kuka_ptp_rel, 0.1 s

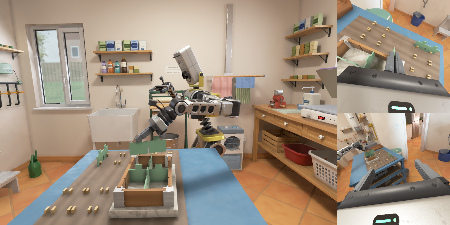R joints -3 66 42 143 -67 51 -5, 328 -182 323, 57 81 -17, 82 -57 0, 110. L joints 95 101 -89 85 -80 43 -14, 452 631 175, 80 8 -59, 11 -99 1, 3. Torso joints 378. Base. Camera 415 1352 403, -12 -98 -17, -99 12 -2

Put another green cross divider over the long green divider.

L: PTP_REL {A1 0.61, A2 -1.14, A3 -1.44, A4 -4.71, A5 6.81, A6 2.29, A7 -9.25}
L: GRIP(0.0)
